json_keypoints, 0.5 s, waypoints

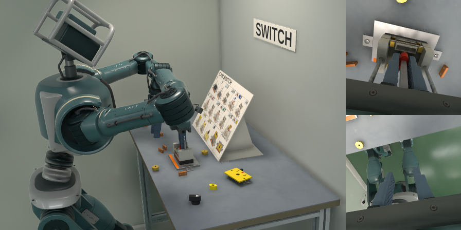R 276 -120 1023, -17 -1 -99, 0 -100 1, 33. L 416 63 870, 1 -1 -100, 0 -100 1, 15. Base. Camera 29 -1456 1586, 21 91 -35, 97 -25 -7
{"right": {"points": [296.8, -119.3, 1141.0, 276.4, -93.3, 1022.6, 276.4, -146.6, 1022.9]}, "left": {"points": [415.3, 64.2, 990.1, 416.0, 45.7, 870.2, 416.1, 81.1, 870.0]}, "base": [0.0, 0.0, 0.000]}

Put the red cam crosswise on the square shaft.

{"right": {"points": [296.8, -119.2, 1140.8, 276.3, -93.2, 1022.4, 276.4, -146.6, 1022.7]}, "left": {"points": [415.3, 64.2, 984.6, 416.1, 40.7, 864.8, 416.2, 86.2, 864.5]}, "base": [-0.1, 0.0, 0.000]}
